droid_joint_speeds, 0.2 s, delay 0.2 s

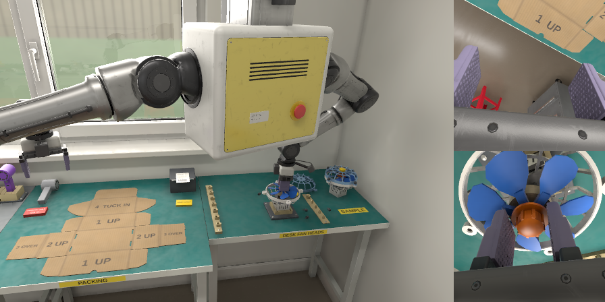R joints 35 70 -98 121 35 -55 -166, 228 -341 889, 0 0 -100, -84 54 0, 36. L joints -8 79 -6 117 74 -83 27, 360 480 1100, 0 0 -100, 0 -100 0, 94. Torso joints 543. Base. Camera -605 426 1540, 79 -46 -41, -49 -87 3

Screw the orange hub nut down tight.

[0.00, 0.00, 0.00, 0.00, 0.00, 0.00, -0.01, 0.81, 0.00, 0.00, 0.00, 0.00, 0.00, 0.00, 0.00, 0.00, 0.000, 0.000, 0.000, 0.00]
